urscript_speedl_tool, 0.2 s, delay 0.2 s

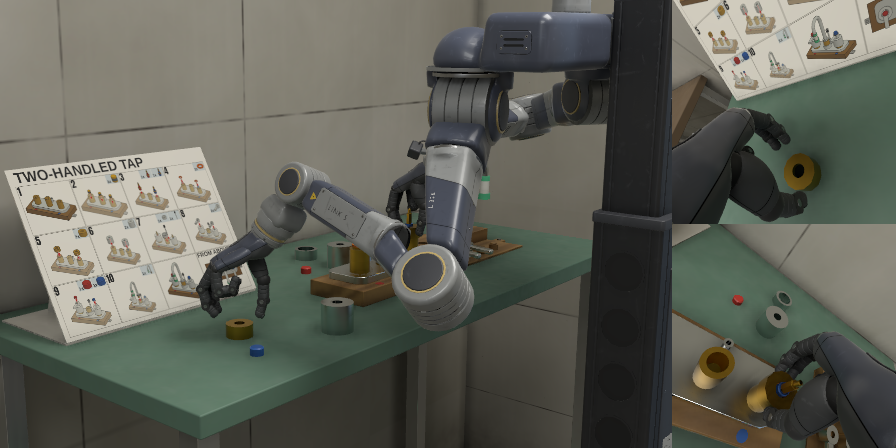R 146 382 1799, 0 100 -1, -70 1 72, 38, tips 17 19 125, 24 72 125, 6 72 125, -10 43 56, -22 42 51. L -159 441 1435, 0 100 0, 98 0 -18, 59, tips 15 -10 124, 24 -83 125, 7 -84 125, -10 -40 66, -21 -39 59. Base. Camera 487, 0 20 98, 100 0 0

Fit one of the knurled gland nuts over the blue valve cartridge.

speedl(in_tool([0.003, -0.002, -0.003, -0.04, -0.01, 0.47]), a=5) # right
rq_move(194) # right
set_thumb([0.000, 0.000, 0.000]) # right
set_index([0.000, 0.000, 0.000]) # right
set_middle([0.000, 0.000, 0.000]) # right
set_ring([0.000, 0.000, 0.000]) # right
set_little([0.000, 0.000, 0.000]) # right
speedl(in_tool([-0.002, -0.002, 0.001, 0.00, 0.00, 0.00]), a=5) # left
rq_move(100) # left
set_thumb([0.000, 0.000, 0.000]) # left
set_index([0.000, 0.000, 0.000]) # left
set_middle([0.000, 0.000, 0.000]) # left
set_ring([0.000, 0.000, 0.000]) # left
set_little([0.000, 0.000, 0.000]) # left
set_base([0.000, 0.000, 0.00])
